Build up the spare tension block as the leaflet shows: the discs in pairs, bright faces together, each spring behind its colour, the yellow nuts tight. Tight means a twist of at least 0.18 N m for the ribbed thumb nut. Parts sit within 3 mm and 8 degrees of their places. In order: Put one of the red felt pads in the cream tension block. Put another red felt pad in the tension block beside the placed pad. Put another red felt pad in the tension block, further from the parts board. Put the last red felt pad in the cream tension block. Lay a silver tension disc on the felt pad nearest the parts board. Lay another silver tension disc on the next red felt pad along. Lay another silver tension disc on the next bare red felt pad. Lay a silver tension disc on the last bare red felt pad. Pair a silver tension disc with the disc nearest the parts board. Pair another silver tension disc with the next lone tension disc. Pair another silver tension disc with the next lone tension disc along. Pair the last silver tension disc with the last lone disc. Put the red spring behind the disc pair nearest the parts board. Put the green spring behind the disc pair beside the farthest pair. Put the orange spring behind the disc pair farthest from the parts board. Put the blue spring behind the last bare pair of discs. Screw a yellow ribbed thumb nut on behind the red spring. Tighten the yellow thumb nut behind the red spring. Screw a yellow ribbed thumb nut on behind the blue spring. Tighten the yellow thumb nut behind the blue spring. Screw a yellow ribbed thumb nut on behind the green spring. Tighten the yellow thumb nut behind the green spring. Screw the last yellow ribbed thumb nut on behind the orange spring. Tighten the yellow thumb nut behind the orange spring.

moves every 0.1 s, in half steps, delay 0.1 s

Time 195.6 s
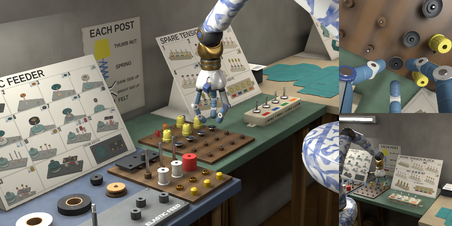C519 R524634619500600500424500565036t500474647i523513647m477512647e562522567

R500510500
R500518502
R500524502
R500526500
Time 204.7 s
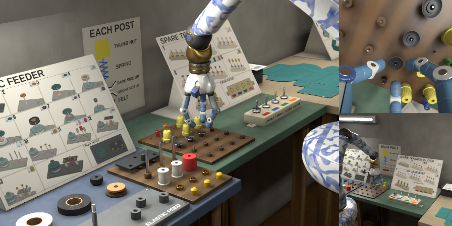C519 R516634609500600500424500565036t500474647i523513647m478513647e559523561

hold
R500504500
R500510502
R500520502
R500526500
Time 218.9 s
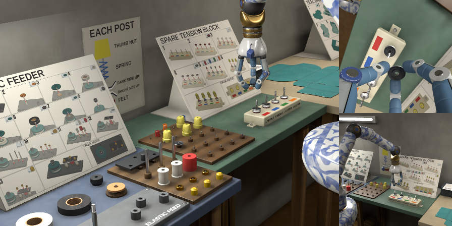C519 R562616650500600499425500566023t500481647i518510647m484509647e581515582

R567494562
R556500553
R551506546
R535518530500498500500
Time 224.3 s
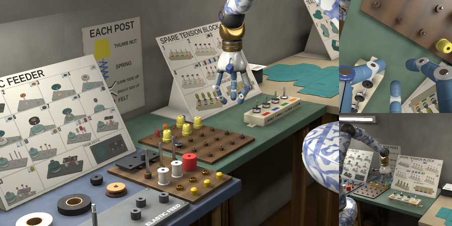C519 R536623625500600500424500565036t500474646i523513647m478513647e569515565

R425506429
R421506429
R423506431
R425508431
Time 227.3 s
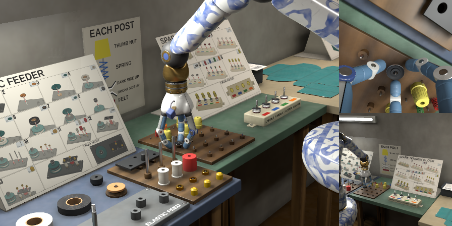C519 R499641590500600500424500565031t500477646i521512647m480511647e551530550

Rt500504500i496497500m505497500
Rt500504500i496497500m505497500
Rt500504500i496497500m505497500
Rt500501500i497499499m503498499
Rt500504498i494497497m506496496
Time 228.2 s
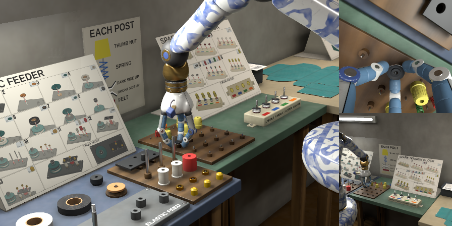C519 R499640590500600500424500565022t500480646i518510647m485508646e552529550

R504452502
R506442505
R520438516
R540444537
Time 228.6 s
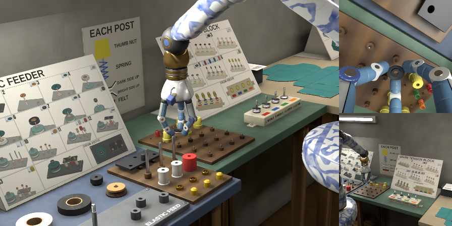C519 R500629590499600500424500565023t500480646i518510647m485509646e557522550

R558458557
R571476568
R578488573
R578492575e523486531
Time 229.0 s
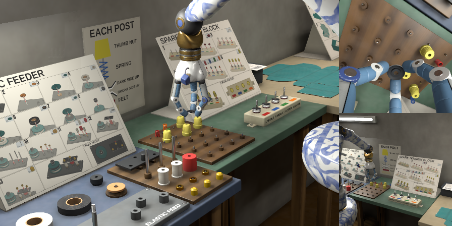C519 R513621603499600500424500565023t500480646i518510647m485509646e565516556

R578492575
R578494573
R580494575
R578492575i494496497
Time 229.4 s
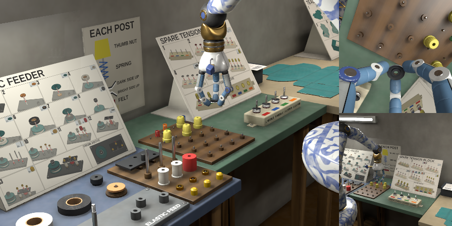C519 R531620620499600500424500565023t500480646i518510647m485509646e570514564

R578492575
R578494575
R578494575
R578494575
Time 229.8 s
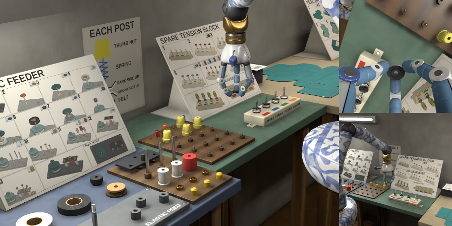C519 R548618637500600500424500565023t500480646i518510647m485509646e576514574

R580492575
R578492575e517516546
R578492575
R576494575
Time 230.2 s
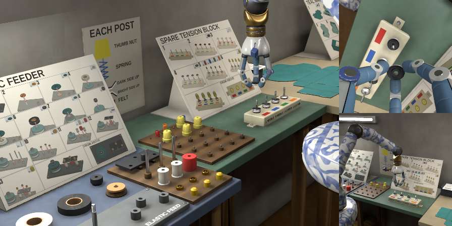C519 R565617653500600500424500565023t500480646i518510647m485509646e580517584

R576494573
R571494568
R564498561
R556502555
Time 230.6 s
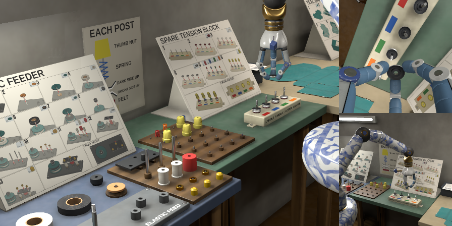C519 R581615669500600500424500565023t500480646i518510647m485509646e586522595

R544512541
R527524525
R513528513
R504522504
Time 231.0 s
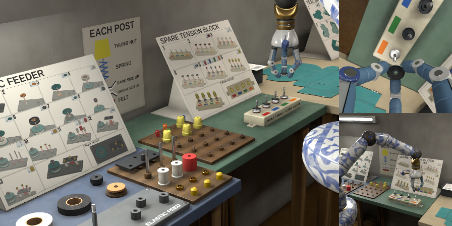C519 R589618676500600500424500565023t500480646i518510647m485509646e589526601

R502514498
hold
R500500500
hold
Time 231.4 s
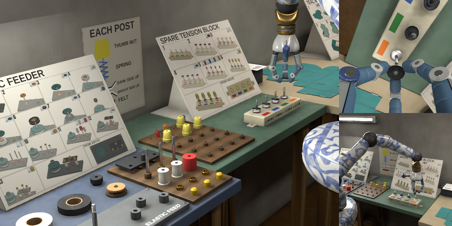C519 R590622677500600500424500565023t500480646i518510647m485509646e589527602

hold
R498502500
R498506502
R500512502
R500516500
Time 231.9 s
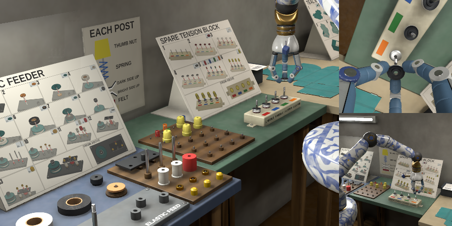C519 R589623677500600500424500565023t500480646i518510647m485509646e589528602

R500518500m505499498
R500518500
R500516500
R500512500
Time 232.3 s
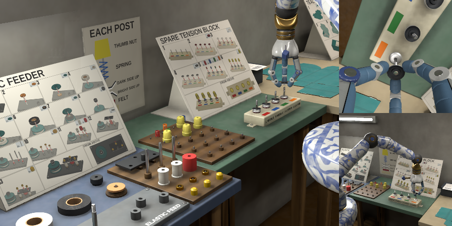C519 R589627677500600500424500565023t500480646i518510647m485509647e589529604

R500510500
R500510500
R500512500
R500516500
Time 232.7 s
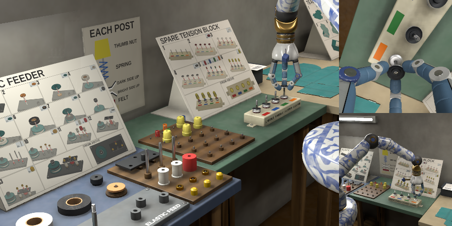C519 R589629677500600500424500565023t500480646i518510647m485509647e588531604

R500520498
R500520498e491512505
R500520500
R498518500
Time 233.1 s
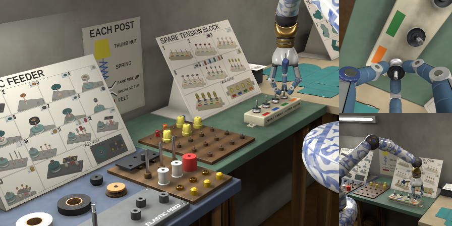C519 R589633677500600500424500565023t500480646i518510647m485509647e587533605

R500512500
R500508500
hold
R500502500
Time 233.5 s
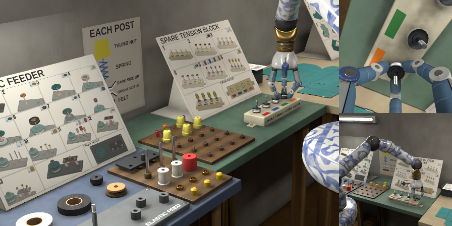C519 R589636677500600500424500565022t500480646i518510646m485509646e587534606

Rm504499499
hold
Rt500503499i496497498m503499499
R500500500t500501500i499499500m501500500
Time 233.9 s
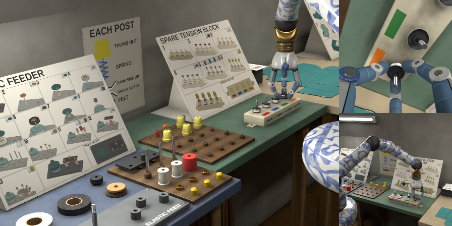C519 R589636677500600500424500565023t500480646i518510646m484509647e587534606

R500498500t500499500i501500500m500500499
R500494500t500498500i501501500m499501500
R500488500t500498500i502501500m498501500
R500480500t500497500m498501500
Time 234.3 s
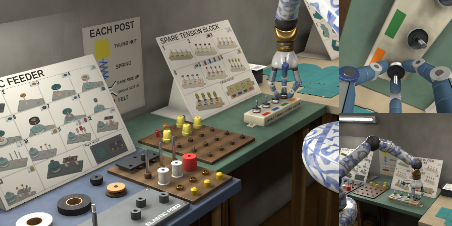C519 R589635677500600500424500565026t500478646i519511647m483510647e587533606

R500472500t500496500i504502500m495503500
R500462500i503502500m495503500
R498454498
R487452492
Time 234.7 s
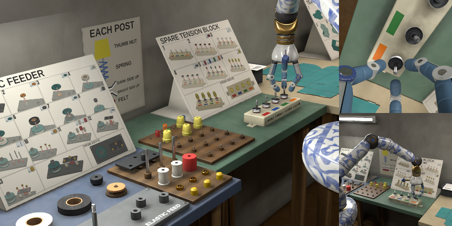C519 R589627677500600501424500565035t500475646i523512647m479512647e588529603

R472454483
R451470470
R434486460498498500500
R423496453
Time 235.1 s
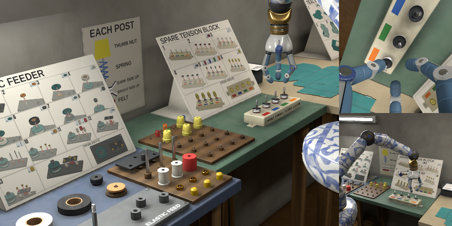C519 R579620671500600500423500564036t500474646i523513647m478513647e584524597

R417502448500496500500
R413504448500496500500
R410506446498496500500e460498461
R410506446500496500500e460500461
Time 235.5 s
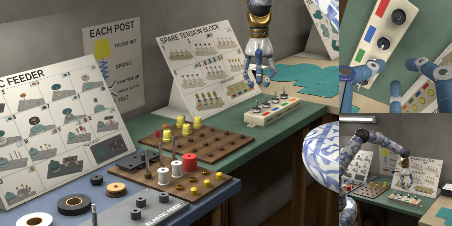C519 R560621659500600500422500562036t500474646i523513647m478513647e577522588

R408504445500494500500e464500462
R412504446e468504466
R410506446500496500500e468506466
R410504446500494500500e467508468
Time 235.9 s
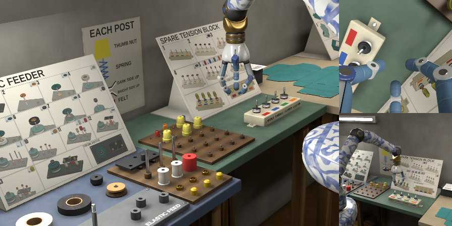C519 R541622647501600501420500559036t500474646i523513647m478513647e569523580

R410504446e467512470
R412506446500496502500e467516470
R410504446500496502500
R410504446500496500500
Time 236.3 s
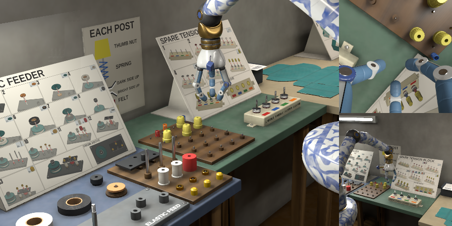C519 R521623635500600500418500557036t500474646i523513647m478513647e562526573

R410504446500494500500
R412506446
R412506446500496502500
R415506448500496502500
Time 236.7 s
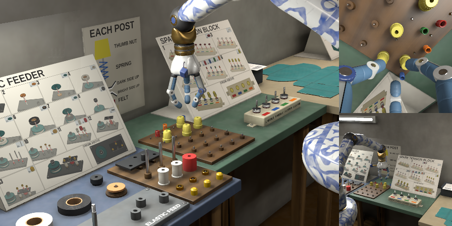C519 R501624623501600500416501554036t500474646i523513647m478513647e554533569

R423506453500496502500
R434510460
R445514468
R464524480
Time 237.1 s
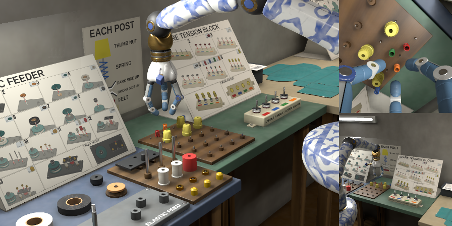C519 R486626614501600500415500553036t500474646i523513647m478513647e548541567

R481530488
R492526495
R498518498
R500508500
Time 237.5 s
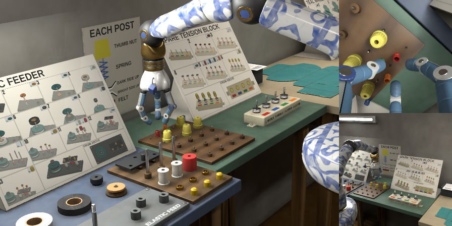C519 R484632612500600500415500552036t500474646i523513647m478513647e547545567

hold
hold
R500504500t500502500i497499500m503498500
R500512500t500505500i495498500m504497500
R500520498
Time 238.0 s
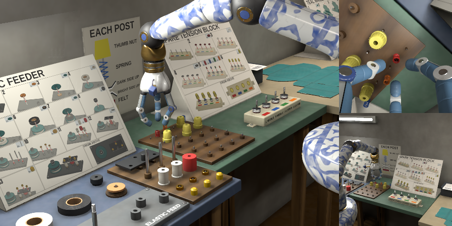C519 R484633612500600500415500552034t500475646i522512647m479512647e546546567

R500526498t500502499i496498498m504498498
R498528498t500504498i494496497m507496497
R500524500t500501500i499499500m501500500
R500516500t500500501m499501501
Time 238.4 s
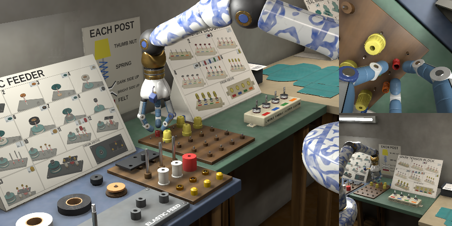C519 R483639612500600500415500552022t500480645i516509645m485509645e545549567

R500508500
R500504500
hold
hold
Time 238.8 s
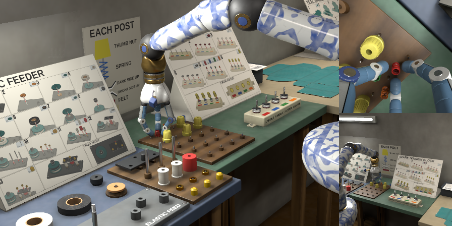C519 R483640612500600500415500553024t500479646i517510647m483510646e545549567

hold
Rt500505500i496498500m504498500
hold
Rt500505500i496498500
Rt500505500i495497500m504497500
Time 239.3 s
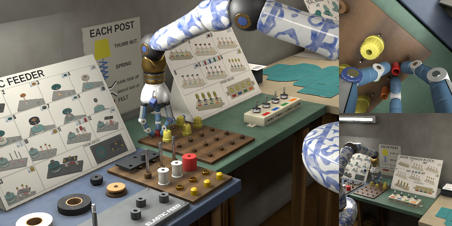C519 R483640612500600500415500552017t500484647i514508647m486509646e545549567

Rt500505500m504498500
Rt500500499i499500500m504498500
Rt500499499i500500499m504497500
Rm504497500
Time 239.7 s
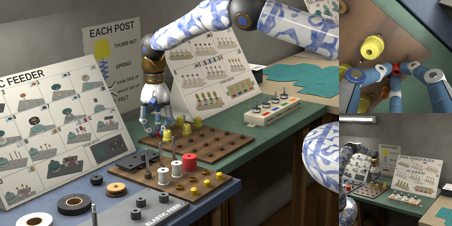C519 R483640612500600500415500552012t500485646i513508647m490506647e545549567

Rm504497500
Rm505498500
Rm505497500
Rt500503499i496497498m504498497
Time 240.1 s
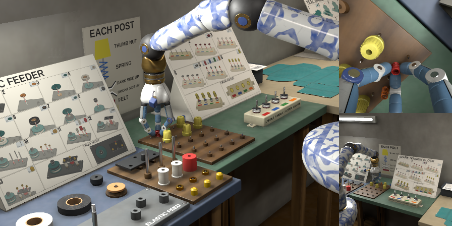C519 R483640612500600500415500552009t500484646i513508647m494504647e545549567

hold
Rt500504499i495496498
R500496500m501499499
R500490500
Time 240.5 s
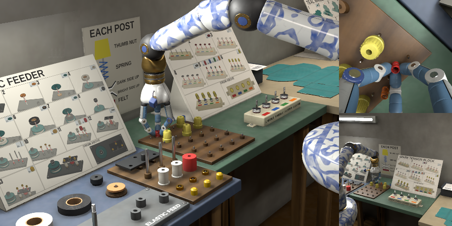C519 R483640612500600500415500552006t500485646i512508646m496502645e545549567

R500478500
R500468500m501500500
R502456500
R504444502
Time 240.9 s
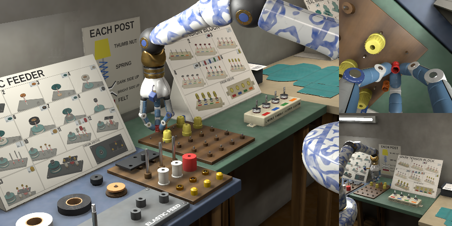C519 R483633612500600500415500553007t500485646i511508646m495503645e547546567

R519438508e513464489
R542440517500502500500
R566452524500504500500
R585468534500506498500t500504498m501499499
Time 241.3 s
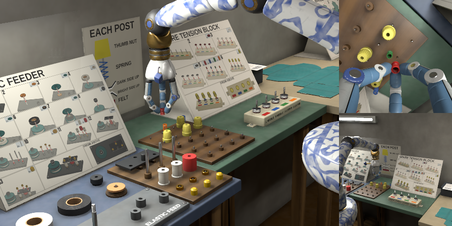C519 R492621615499600500416499554007t500485646i511508646m495503645e552534565

R594482539498506498500i495496497
R596488539498506498500m502499499
R598490539500506498500t500504498
R598492539500506498500
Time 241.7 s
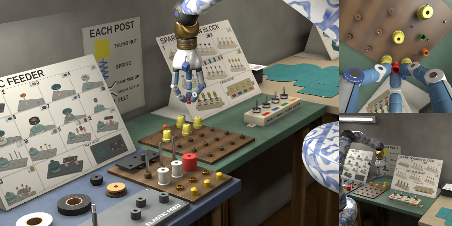C519 R513618624499600500418499557006t500486646i511508646m496503645e561523566

R600492539500506498500
R598490539500506498500
R596490537498506500500
R596492537498506500500
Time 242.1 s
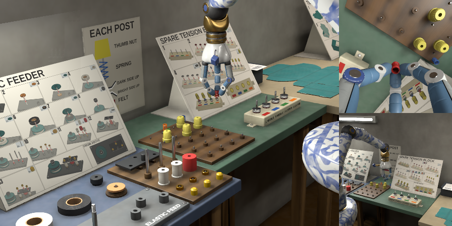C519 R534616633499600500421499561006t500486646i511508646m496503645e570516570

R592492539500506498500
R587492536500506498500
R577496531e521492514
R570502526500504498500
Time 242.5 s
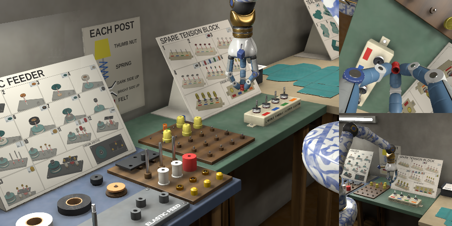C519 R554615640499600500423500564006t500486646i511508646m496503645e577513574

R550512520
R531524512
R513526506
R504522502500500500500
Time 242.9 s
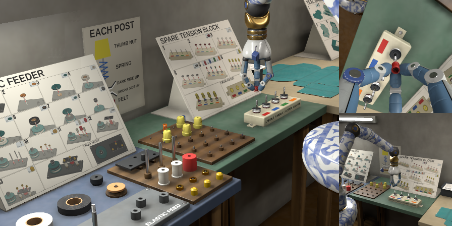C519 R561619644500600500424500565006t500486646i511508646m496503645e578513577

R502514500i495494497
hold
hold
hold
R500500504
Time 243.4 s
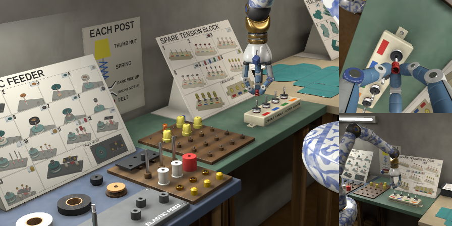C519 R561621644500600500424500565006t500486646i511508646m496503645e578514577

R499502506
R499502506
R499502506
hold
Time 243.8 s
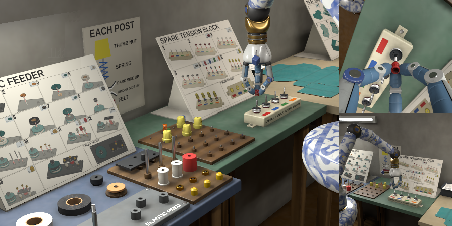C519 R561622645500600500424500565006t500486646i511508646m496503645e577515578

hold
hold
R500502498
R502506500
R502506500
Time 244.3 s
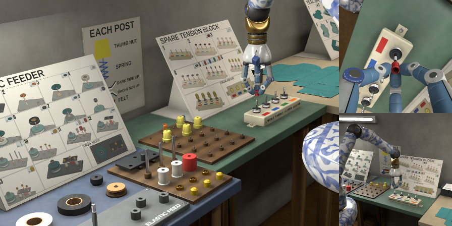C519 R561622645500600500424500565006t500486646i511508646m496503645e577515579

R500506500
R500508498
R500510500
R500510500
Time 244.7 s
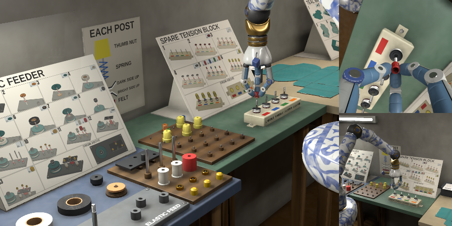C519 R561624645500600500424500565006t500486646i511508646m496503645e577516579

R500510500
R500516500
R500522500
R500524500
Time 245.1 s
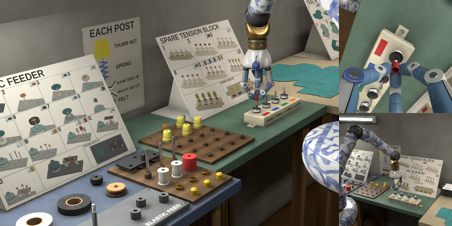C519 R561626645500600500424500565006t500486646i511508646m496503645e576517580

R502524498
R500518498
R500510500
hold
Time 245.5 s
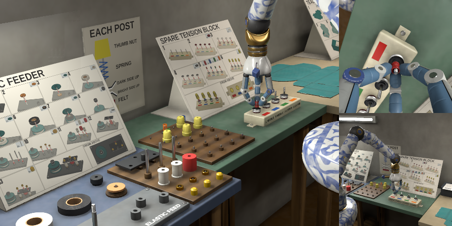C519 R561632645500600500424500565006t500486646i511508646m495503645e575519582

hold
hold
Rt500502499i498497498m501499499
R500496498t500499500i500499500m501500500
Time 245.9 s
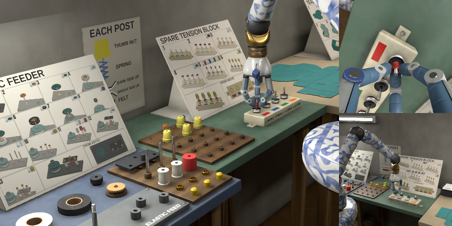C519 R561632645500600500424500565006t500486646i511508646m495503645e575519582

R500492498i501500500m499501500
R500486500t500498500i501501500m498501500
R500478500t500498500i502501500m498501500
R498470500t500497500i503501500m497501500
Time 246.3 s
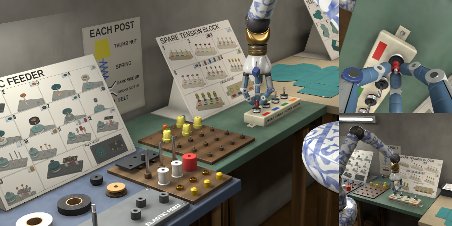C519 R561629645500600500424500565010t500483646i512509646m494504645e576518581

R490462497t500495500i506502500m491505501
R481460492500502500500t500496500i504501500m490506501
R462468484500504500500t500498500i503501500m491505501
R444482476500506500500
